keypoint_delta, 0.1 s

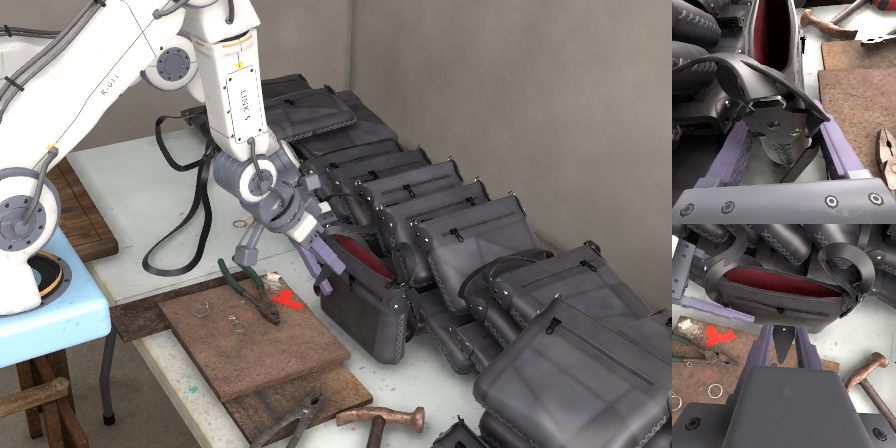R 10 720 1123, 47 79 39, 64 1 -77, 25. L 33 822 1223, 49 54 -69, -82 1 -57, 55. Camera 898, 1 50 86, 100 -3 0

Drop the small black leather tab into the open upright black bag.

R523492523551451517541451520 L500500500533500522468501477
